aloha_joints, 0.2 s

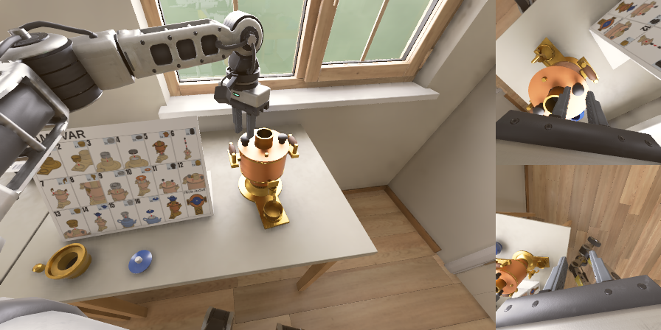R joints 0 125 17 119 -52 87 80, 319 -320 364, 0 0 -100, -73 -68 0, 42. L joints 95 24 -89 80 -86 94 -152, 507 99 240, 0 0 -100, 47 88 0, 29. Torso joints 400. Base. Head 11 46. Camera 119 15 523, 68 13 -72, 19 -98 0
[1.658, 0.424, -1.552, 1.396, -1.502, 1.633, -2.657, 0.26, 0.001, 2.176, 0.298, 2.070, -0.901, 1.511, 1.397, 0.38, 0.400, 0.000, 0.000, 0.000, 0.190, 0.806]

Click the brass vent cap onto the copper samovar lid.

[1.692, 0.483, -1.533, 1.462, -1.473, 1.671, -2.572, 0.26, 0.000, 2.177, 0.299, 2.071, -0.900, 1.511, 1.398, 0.38, 0.399, 0.000, 0.000, 0.000, 0.190, 0.806]
